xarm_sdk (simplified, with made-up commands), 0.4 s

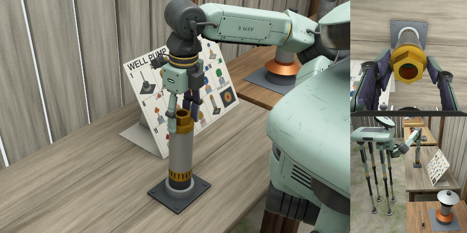R 522 53 233, 0 0 -100, -19 98 0, 59. Base. Camera -32 554 740, 63 -54 -56, -65 -76 2
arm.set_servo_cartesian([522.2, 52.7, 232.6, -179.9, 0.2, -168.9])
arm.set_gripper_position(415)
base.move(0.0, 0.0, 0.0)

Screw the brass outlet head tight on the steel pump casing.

arm.set_servo_cartesian([521.9, 52.6, 232.6, -180.0, 0.2, -226.2])
arm.set_gripper_position(347)
base.move(0.0, -0.1, 0.0)
